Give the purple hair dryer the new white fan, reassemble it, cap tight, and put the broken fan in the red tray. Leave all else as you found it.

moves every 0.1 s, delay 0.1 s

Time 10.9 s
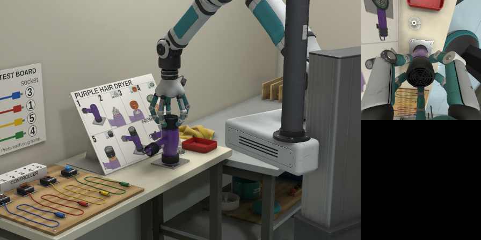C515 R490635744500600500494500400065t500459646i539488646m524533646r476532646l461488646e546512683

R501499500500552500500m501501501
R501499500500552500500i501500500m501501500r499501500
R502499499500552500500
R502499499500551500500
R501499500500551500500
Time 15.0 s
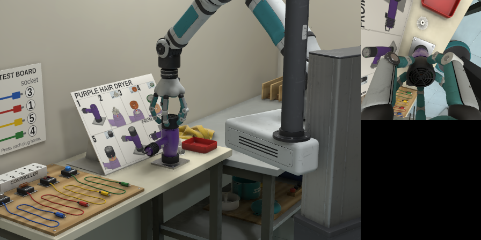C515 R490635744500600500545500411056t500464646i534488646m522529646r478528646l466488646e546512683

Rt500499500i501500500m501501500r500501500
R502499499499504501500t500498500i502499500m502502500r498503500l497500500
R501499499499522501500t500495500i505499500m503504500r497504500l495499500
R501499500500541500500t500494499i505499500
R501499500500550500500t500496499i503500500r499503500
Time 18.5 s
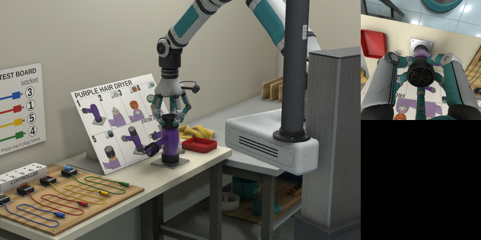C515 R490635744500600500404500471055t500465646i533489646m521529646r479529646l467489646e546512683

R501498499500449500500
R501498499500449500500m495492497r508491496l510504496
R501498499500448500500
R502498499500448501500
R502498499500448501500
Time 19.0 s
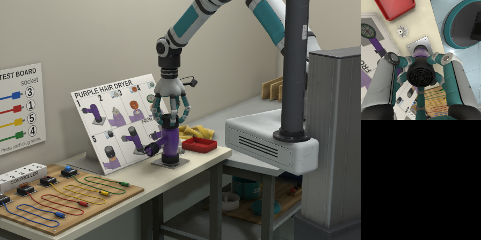C515 R490634744501600500471500404054t500465646i533488646m521529646r479529646l467489646e546512683

R502498499500448500500i489505496m494491496r508490495l510505496
R502498499500452500500
R502497499500470500500
R502496499t500509497m493491496r508489496l511505496
Ri488505496
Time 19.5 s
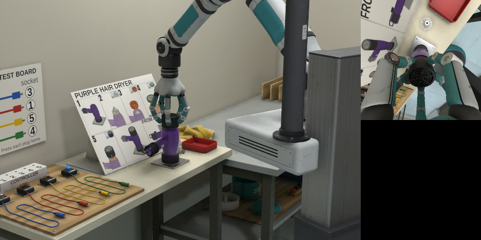C515 R490634744500600500552500415054t500465646i533488646m522529646r480529646l467489646e546512683

R502498499
Rr508489495
hold
R501498499
R501495499
R502492499t500508497i489505496l510504496
R502487500
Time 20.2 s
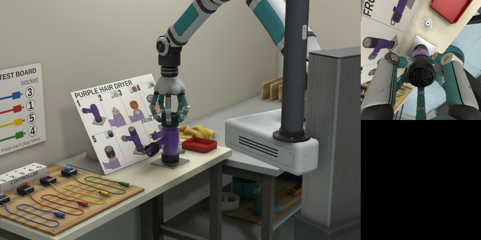C515 R490633744500600500553500415054t500465646i534488646m522529646r480529646l467489646e546511682

R501483500i489506496r508491496
R501478500
R501476499
R499476492500505500500
R495479483500513500500i488506495m495489496r508490496l509502497
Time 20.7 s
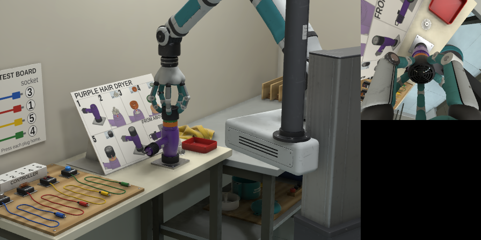C515 R490623744500600500553500415054t500466646i534488646m520530646r480528646l468490645e549508679

R491485473500526500500
R489492466500538500500
R488497465500544500500
R489498468499546500500
R491499471499546500500i487507495m496488496
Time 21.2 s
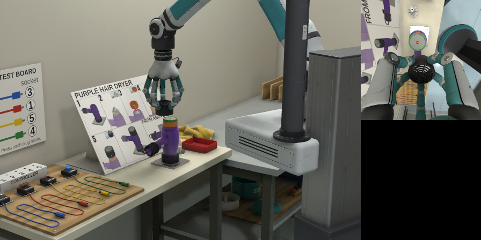C515 R484617729500600501501501400054t500466646i534488646m521530646r480528646l468490645e550502671

R491499472500546500500
R491499472500546501500
R491499472500546501500
R491501472499546500500
R491504471499546500500i488507495r508491496l510501497
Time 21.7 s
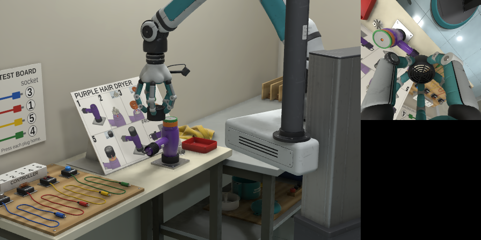C515 R478617712500600501419500442054t500465646i534488646m521530646r480528646l468490645e549500663

R492512473499546500500
R493523476500546500500
R495536482500540500500
R497548490500527501500
R499555496500515501500
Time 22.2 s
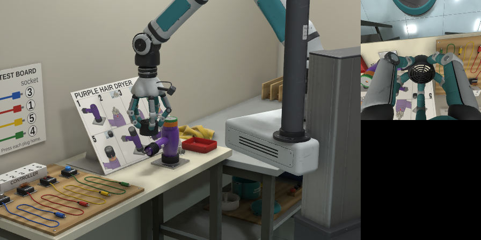C515 R474627700501600500401501513054t500465646i534488646m521530646r480528646l468490645e544502661

R501557498t500509497i487508495m496487496l509501497
R502553499
R502546500500500501500
R502537500
R502528500
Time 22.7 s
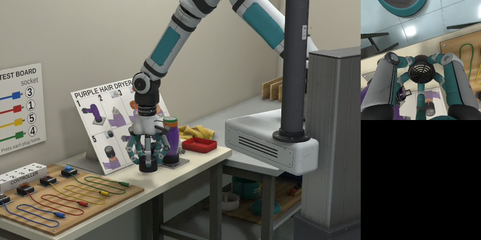C515 R473657699501600500404501527054t500465646i534488646m521529646r480528646l468490645e530515669

R502520500
R501513500t500508497i488508495m497487495l508500497
R501507500t500505499i493504498m498493498r504495498l504500499
Rt500501500i499501500m500499500r501500500l501500500
Rt500499500i500500501m500501500r500501500l499500500
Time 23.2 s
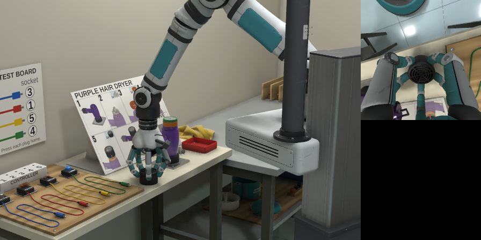C515 R473666699500600500404500527054t500465646i535488646m521529645r480528646l468490645e526521671

Ri501500500r499501500l499500500
Rt500499500m500501500r499501500l499500500
Ri501500499m501501500r499501500l499500500
R502498499t500496500i504499500m503504501r497504501l495499501
Rt500494500i505499500m504505501l494498501
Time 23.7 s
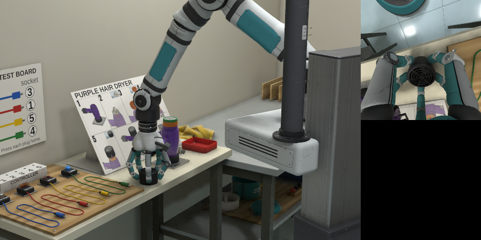C515 R473668699500600500404500527058t500463646i537487646m522531645r479530646l466489645e525522671

Rt500495500i503499500m503504501r497504500
Ri501500500m501501500r498502500
hold
hold
R502487499l499499500
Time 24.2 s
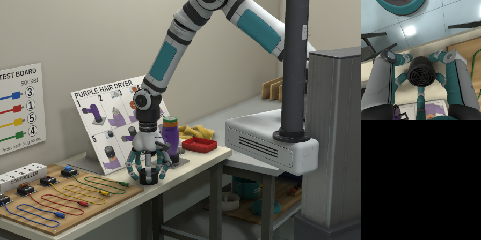C515 R473668699500600500404500526068t500458646i540487646m525535646r476534646l461488646e525522671

R501473499
R501459499
R501451500t500501500i499501500r501499500l501500500
R501445500t500500501i500501500r500499500l500501500
R502443501t500506499i492503498m495493498r505493498l508503498
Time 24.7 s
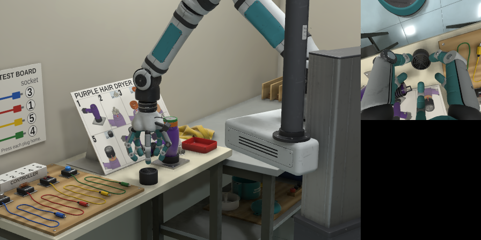C515 R473646699500600500404500527068t500458646i540487646m525535646r476533646l460487646e536509665

R504446506t500501500i499500500m500499500r500499500l501500500
R506452512500499500500t500501499
R509464522500498500500t500507498i492502498m495494498r505493498l508502498
R513477530500498499500t500500501i500500501m499499501r500501501l500500501
R516489541499498499500t500499501l499500501
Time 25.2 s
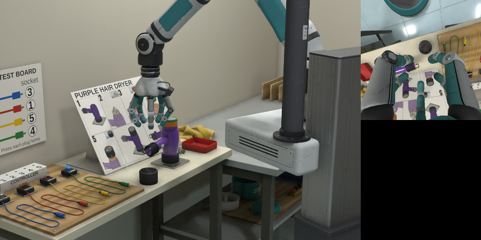C515 R476624706500600500403499525057t500463645i534489645m522530645r479528645l466489645e546501662

R519496549500497500500
R521499552500497500500
R522500551500498500500m501501500r499501500
R519503546501499500500
R516506539501499500500
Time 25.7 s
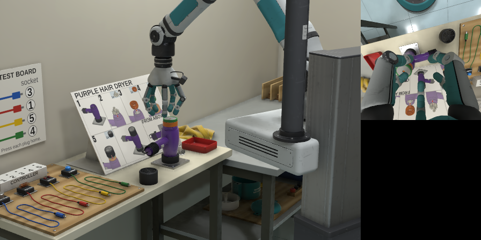C515 R486623733500600499402500521062t500461647i537488647m523532647r477532647l463488647e548505673

R512512527
R508518517
R504520507
R502519501
R502516499
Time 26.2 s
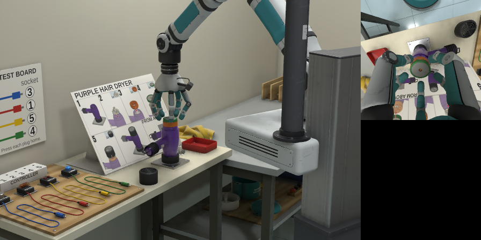C515 R490632744500600499402500520063t500461647i537488647m523532647r477532647l463488647e547510682

R502512500
hold
R501500500
hold
R501499499
hold
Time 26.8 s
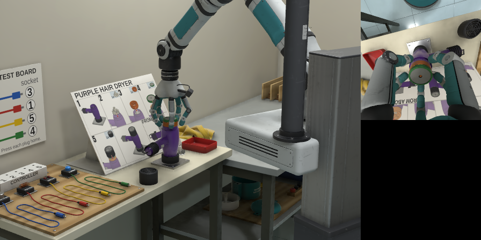C515 R490636744500600500402500520063t500461647i537488647m523532647r477532647l463488647e545513684

hold
R501499500500499500500t500503500i496501500m498497500r502497500l503501500
R501499500500498500500t500505500i495502500m497496500r503496500l505502500
Rt500505500m497496500r503496500
Rt500505500i495502500m497496500r503496500l505502500
Rt500502499i496501499m498497499r502497499l503501499
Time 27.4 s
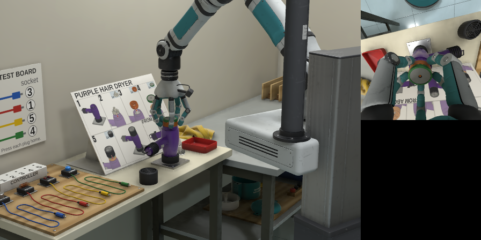C515 R490636744500600500402500518054t500465647i533490647m521528647r480528647l467489647e545513684

Rt500509497i486504495m492489495r508488495l513504495
R502498500t500502500i499500500m499498500r501498500l502500500
R502496500t500504499i494502498m497495498r504495498l506502498
R502493499t500509496i487505494m492490495r508489494l514504494
R501488499t500513495i482506492m489486493r511485492l519506492
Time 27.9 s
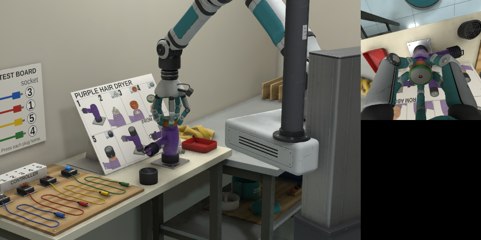C515 R490635744500600500402500518047t500468646i529490646m519525646r482525646l470490646e545512683

R501482499t500510496i485505493m491488494r509488494l516505493
R501477499l515504494
R499477492i486504495m492489495l514504495
R495480482t500508497i487504495m492490495r508489495
R488487466500501500500r508490495l513504495
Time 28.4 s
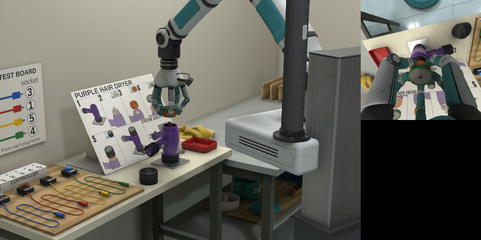C515 R489625741500600500402500518045t500469646i528491646m518525646r482525646l470491646e548508680

R484493453500502500500i488504495m492491496l513503495
R481497446500503500500m493491496r507491496l512503495
R481498446500504500500t500507497i489504495m493492496
R482501448499504500500
R484505453499503500500
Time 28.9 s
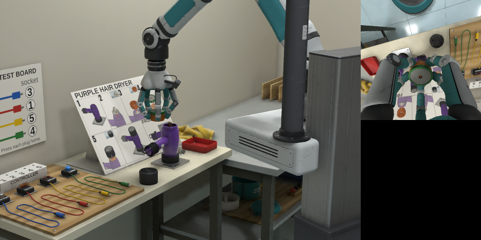C515 R479623715500600501403500523046t500469646i528491646m518525646r482525646l470491646e548502667

R487515462499502501500
R491528472499502501500
R495542483
R499551492500500500500
R501549497
